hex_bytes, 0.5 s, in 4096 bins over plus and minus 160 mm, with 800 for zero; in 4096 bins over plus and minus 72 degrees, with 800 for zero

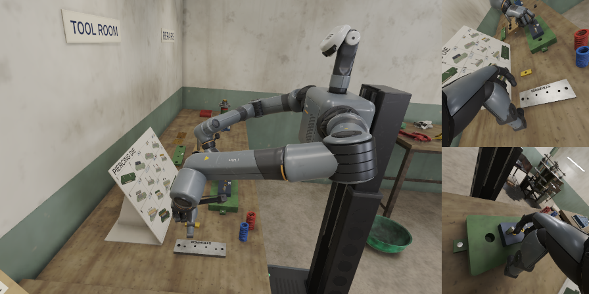R 26 585 1070, 0 100 0, 68 0 -74, 33, tips 17 12 112, 27 79 111, 6 44 75, -13 40 67. L -68 523 622, 1 100 -3, 28 -3 -96, 35, tips 17 -12 112, 27 -82 113, 6 -44 75, -13 -40 67. Base. Camera 633, 2 38 92, 100 -6 0

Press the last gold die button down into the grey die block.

84D7B465380080782694D8008008008008157F68008008008008008008726728E680A802867B9580179F7C87FB8667CD8008007E5800800800801800802
